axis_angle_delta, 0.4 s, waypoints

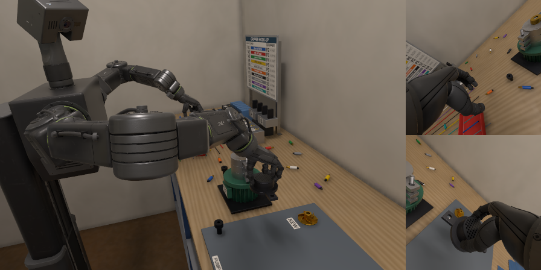R 548 -220 203, 0 0 -100, 100 1 0, 49, tips 13 9 104, 20 70 105, 5 71 105, -8 35 48, -18 35 43. L 451 270 241, 0 0 -100, -100 0 0, 38, tips 12 -14 104, 20 -65 106, 6 -65 106, -9 -34 55, -18 -33 50. Base. Camera 285 -818 604, 17 91 -37, 97 -22 -9

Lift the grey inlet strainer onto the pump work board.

right position: -0.4 -6.0 -9.1; rotation: -0.92 0.00 -0.40 0.3; gripper: 3.5; thumb: 0.1 1.5 -0.2; index: 0.0 -0.6 -0.1; middle: 0.0 -0.9 -0.1; ring: 0.0 -0.1 0.1; little: 0.0 0.0 0.0
left position: 0.0 0.0 0.0; gripper: 3.8; thumb: 0.0 0.0 0.0; index: 0.0 -0.1 0.0; ring: 0.0 0.0 -0.1; little: -0.1 0.0 -0.1
base: 0.0 0.0 0.0
